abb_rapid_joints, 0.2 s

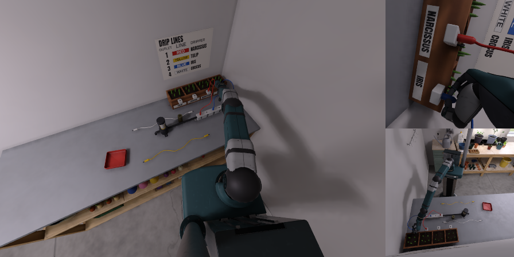R joints 11 87 38 -14 -69, 896 -191 979, 54 -68 -50, 80 60 5, 2, tips 16 33 107, 18 56 110, 6 45 62. Torso joints 805. Base. Camera 7 166 1742, 52 -5 -85, -10 -99 0
MoveAbsJ [11.1,87.3,38.4,-14.0,-68.8], vmax, fine, tool0;
g_MoveTo 2.0;
Set_thumb [16.0,33.5,107.1];
Set_index [18.3,55.9,109.6];
Set_middle [6.5,45.0,62.4];
Set_torso [805.4];
Set_base [0.0,0.0,0.0];

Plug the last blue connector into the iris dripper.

MoveAbsJ [11.0,86.3,40.5,-15.1,-68.9], vmax, fine, tool0;
g_MoveTo 6.4;
Set_thumb [15.9,29.5,106.6];
Set_index [18.3,60.1,109.1];
Set_middle [6.5,45.0,62.3];
